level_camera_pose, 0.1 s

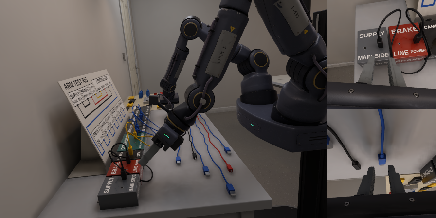R 3 325 1278, -2 75 66, -100 0 -3, 24. L -80 272 530, -71 70 -1, 14 15 98, 24. Base. Camera 371, -3 25 97, 99 10 0
R501581570498575566400500497024 L480568382429570499514515598024 B500500500

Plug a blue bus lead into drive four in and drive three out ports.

L486564383442581497532526591024
